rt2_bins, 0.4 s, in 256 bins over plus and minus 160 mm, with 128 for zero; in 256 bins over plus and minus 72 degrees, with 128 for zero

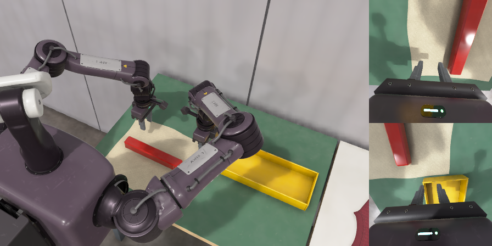R 546 -165 99, -1 0 -100, 100 0 -1, 32. L 551 98 70, 0 0 -100, -100 0 0, 39. Base. Camera -167 -465 1162, 56 30 -77, 48 -88 0

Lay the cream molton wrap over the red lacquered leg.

0 177 155 99 127 128 127 180 171 169 118 128 128 128 179 128 128 128
